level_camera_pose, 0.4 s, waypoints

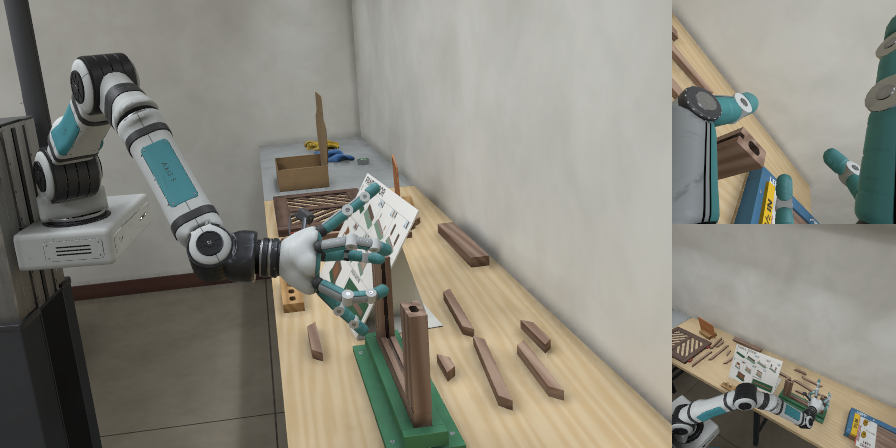R 36 355 1014, 99 15 0, 2 -14 -99, 85, tips 0 -51 147, 112 -36 130, 29 41 146, -30 41 146, -113 -37 129. Base. Camera 644, -2 27 96, 100 8 0
R509589503599515500502486401085t500500500i500500500m500500500r500500500l500500500 B500500500

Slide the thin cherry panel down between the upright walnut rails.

R513569515594530481499450414085t500499499i501500499r499500500
